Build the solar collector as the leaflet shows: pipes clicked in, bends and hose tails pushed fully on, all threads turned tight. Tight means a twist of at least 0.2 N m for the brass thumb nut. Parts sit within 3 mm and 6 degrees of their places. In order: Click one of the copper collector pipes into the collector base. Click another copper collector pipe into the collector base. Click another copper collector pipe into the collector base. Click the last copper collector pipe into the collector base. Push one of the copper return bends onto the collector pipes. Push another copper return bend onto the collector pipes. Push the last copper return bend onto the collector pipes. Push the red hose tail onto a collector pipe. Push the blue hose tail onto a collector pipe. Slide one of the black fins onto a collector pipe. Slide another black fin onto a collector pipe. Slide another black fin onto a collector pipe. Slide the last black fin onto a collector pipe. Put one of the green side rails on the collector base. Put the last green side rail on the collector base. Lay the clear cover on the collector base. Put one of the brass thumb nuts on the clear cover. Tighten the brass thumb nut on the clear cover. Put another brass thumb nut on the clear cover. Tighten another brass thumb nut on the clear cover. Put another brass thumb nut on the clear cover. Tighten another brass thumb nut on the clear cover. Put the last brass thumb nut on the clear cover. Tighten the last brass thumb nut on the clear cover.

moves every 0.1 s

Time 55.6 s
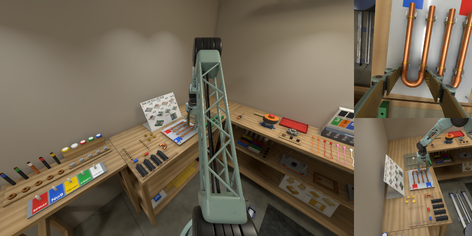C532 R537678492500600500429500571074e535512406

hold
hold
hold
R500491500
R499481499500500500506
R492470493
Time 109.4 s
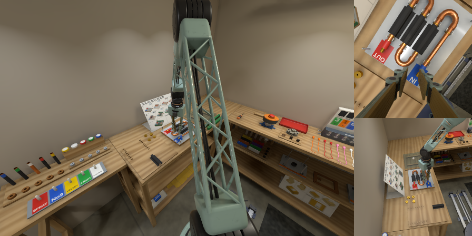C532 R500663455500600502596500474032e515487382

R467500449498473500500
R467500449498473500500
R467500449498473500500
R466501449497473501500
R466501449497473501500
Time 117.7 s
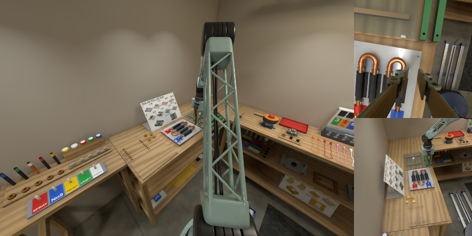C532 R550663485499600499572500431027e543500396

R531502515
R522501510
R514501507
R506500503
hold
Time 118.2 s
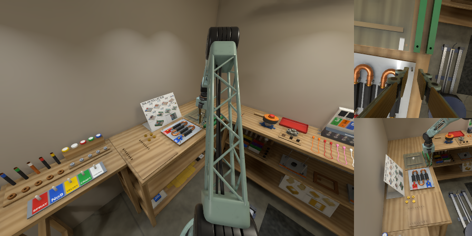C532 R559663489500600499573500432027e548504398

hold
hold
B500497500
B500488500
B500475500
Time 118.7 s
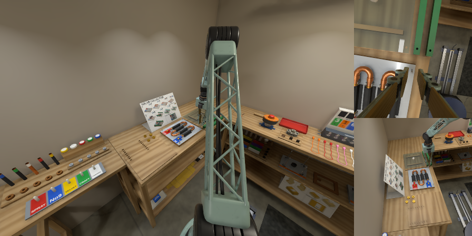C532 R559663489500600500573500432027e547504397

B499463500
B499453500
B500445500
B500441500
B499440500
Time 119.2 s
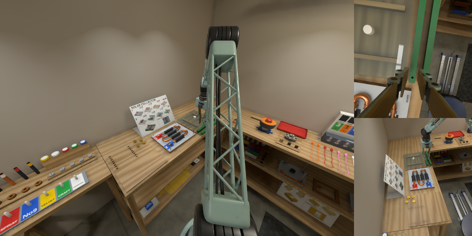C532 R559663489500600500573500432027e546504396

B499443500
B500449500
B500457500
B499467500
B499480500
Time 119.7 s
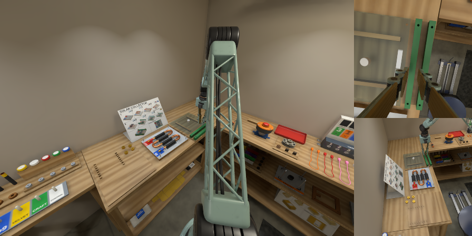C532 R559663489500600499573500432027e547504397

B500492500
hold
hold
hold
hold
R500501500
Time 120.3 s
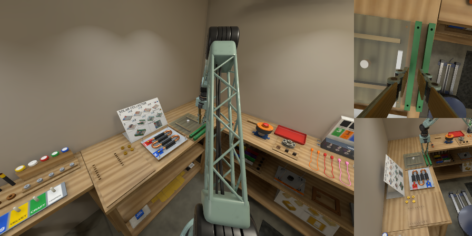C532 R559663489500600500573500432027e548504398

R500506500
R499513500
R499521500
R499525500500499500500
R499525501
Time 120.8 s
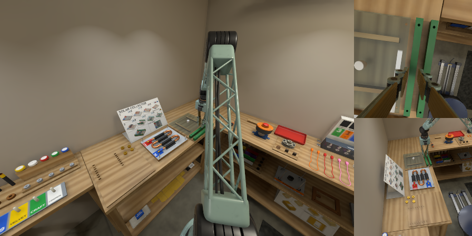C532 R558671489500600500573500432027e548508402

R499520500
R500514500
R500509500
R500504500
R500501500
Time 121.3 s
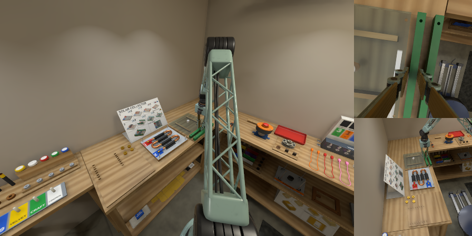C532 R558678489500600500574500432027e549512405

hold
R500500500500500500473
hold
hold
hold
hold
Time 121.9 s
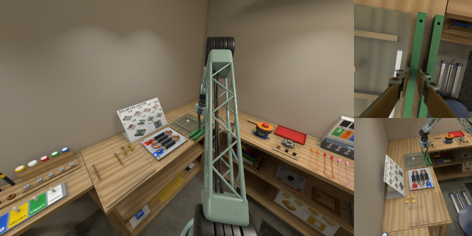C532 R558678489500600500574500432021e549512405

hold
hold
hold
R500491500
R499480500
R493464498
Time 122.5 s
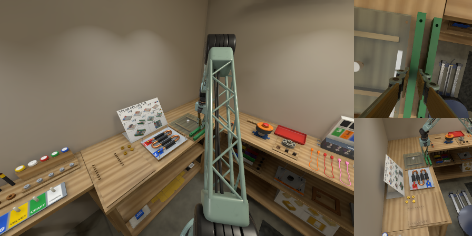C532 R558673489500600500574500432021e548510403

R484457497
R465463494
R448477491499501500500
R438491489
R437496488
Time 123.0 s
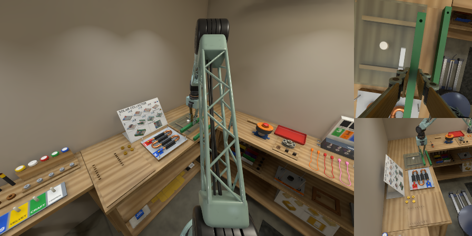C532 R535659484501600501573499431021e536498394

R437499489
R436501488499501502500
R436500488
R437500488
R437500489
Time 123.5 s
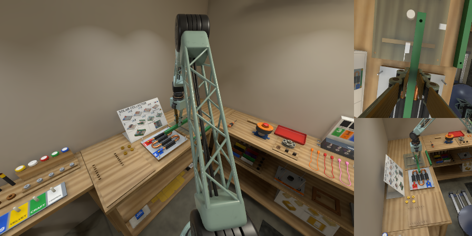C532 R501659477501600500572499431021e516496391

R436500489500501501500
R436500489
R437500488
R439500489499500502500
R443500489
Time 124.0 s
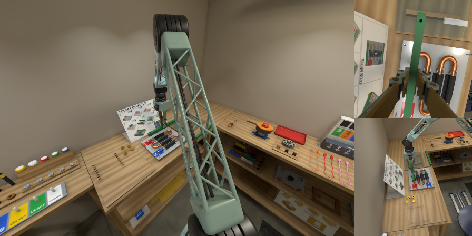C532 R468659471502600500571499430021e497496387

R451502491
R462505493
R477508496500501502500
R490509499
R498506500
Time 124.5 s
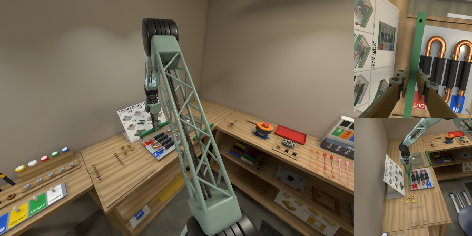C532 R453662468501600500571499429021e486499386

R500502500
hold
hold
R500501500500499500500
R500502499
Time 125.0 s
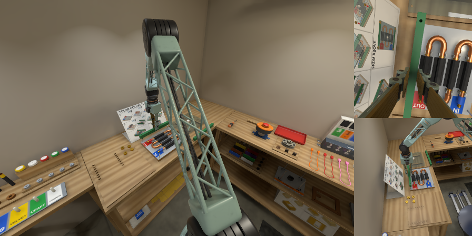C532 R453663468500600500571500430021e487500386

R500503499
R500504500
R500504500
R500504500
R500503500
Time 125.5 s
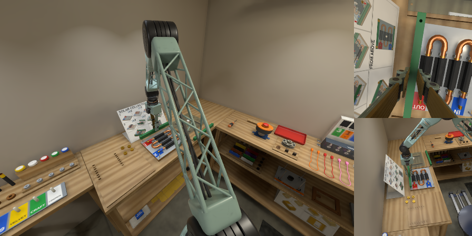C532 R453665468500600500571500430021e487501387

hold
R500501500
hold
hold
hold
R499502500
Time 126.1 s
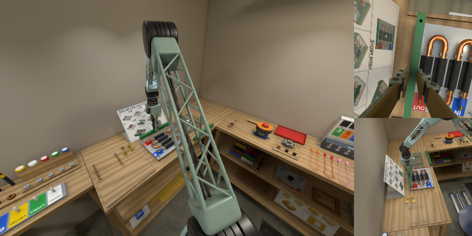C532 R453666468500600500571500430021e486501387

R499505500
R500506500
R500505500
R500503500
hold
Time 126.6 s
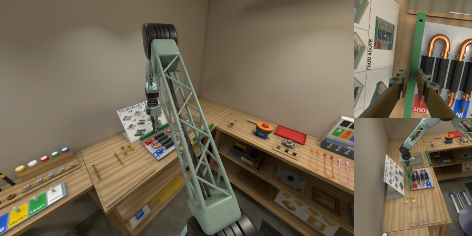C532 R453668468500600500571500430021e486502388

hold
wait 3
R500502500
R500504500
R500506500
R500505500
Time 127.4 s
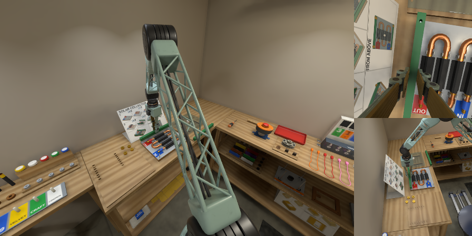C532 R453670468500600500571500430021e486503389

R500505500
R500505500
R500505500
R500505500
R500505500
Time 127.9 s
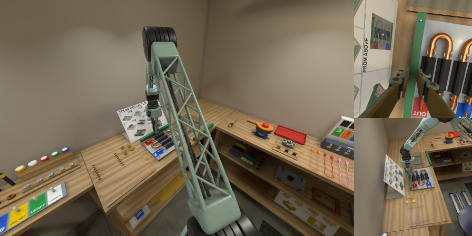C532 R453673468500600500571500430021e485505390

R500505500
R500504500500500500510
R500502500500500500506
hold
hold
